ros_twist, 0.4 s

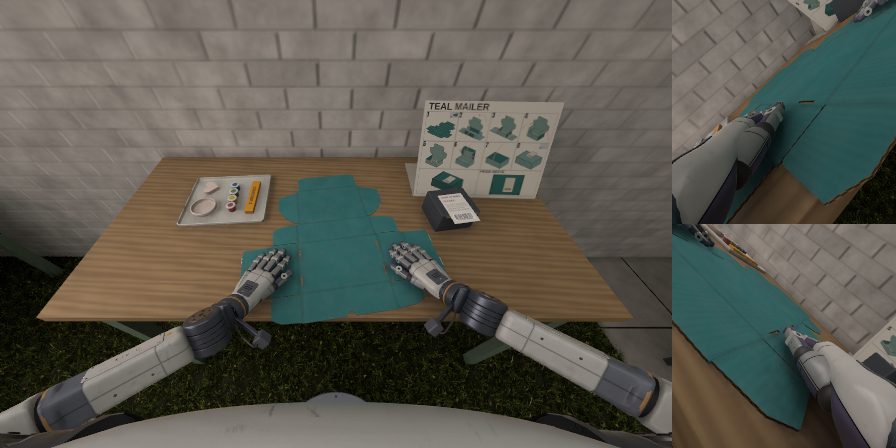R 447 -203 736, 33 19 -93, 81 45 38, 27, tips 55 104 74, 26 141 100, 4 151 105, -17 145 97, -40 123 85. L 420 172 736, 35 -13 -93, -87 34 -37, 28, tips 55 -104 74, 26 -141 100, 4 -153 102, -17 -145 97, -40 -123 85. Base. Head 0 50. Camera 127 0 1367, 64 0 -76, 0 -100 0

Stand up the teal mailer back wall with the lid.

right_twist: {linear: {x: 0.025, y: 0.018, z: -0.028}, angular: {x: 0.00, y: -0.01, z: -0.09}}
right_gripper: {position: 0.028}
right_thumb: {thumb_x: 0.000, thumb_y: 0.000, thumb_z: 0.000}
right_index: {index_x: 0.001, index_y: 0.002, index_z: -0.004}
right_middle: {middle_x: 0.000, middle_y: 0.000, middle_z: 0.000}
right_ring: {ring_x: 0.000, ring_y: 0.000, ring_z: 0.000}
right_little: {little_x: 0.000, little_y: 0.000, little_z: 0.000}
left_twist: {linear: {x: 0.070, y: 0.024, z: -0.030}, angular: {x: 0.00, y: -0.02, z: -0.12}}
left_gripper: {position: 0.029}
left_thumb: {thumb_x: 0.000, thumb_y: 0.000, thumb_z: 0.000}
left_index: {index_x: 0.001, index_y: -0.001, index_z: -0.003}
left_middle: {middle_x: 0.002, middle_y: -0.001, middle_z: -0.001}
left_ring: {ring_x: 0.000, ring_y: 0.000, ring_z: 0.000}
left_little: {little_x: 0.000, little_y: 0.000, little_z: 0.000}
cmd_vel: {linear: {x: 0.000, y: 0.000}, angular: {z: 0.000}}
head: {pan: 0.00, tilt: 0.00}
